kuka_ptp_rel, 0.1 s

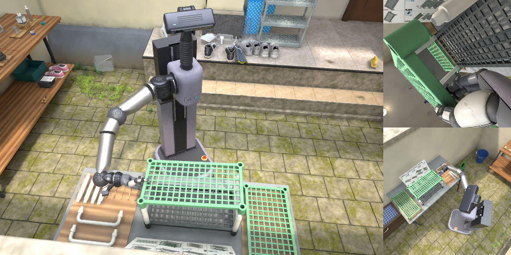R joints 94 71 56 50 21 -89 68, 523 -391 252, 36 72 59, 27 53 -80, 6, tips 13 40 102, 20 58 105, 6 60 104, -8 36 47. Torso joints 689. Base. Camera 1104 -473 1196, -61 29 -74, 42 91 2

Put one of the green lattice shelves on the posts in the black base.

PTP_REL {A1 -0.42, A2 -0.29, A3 -0.07, A4 -0.37, A5 0.34, A6 -0.17, A7 -0.27}
GRIP(0.0)
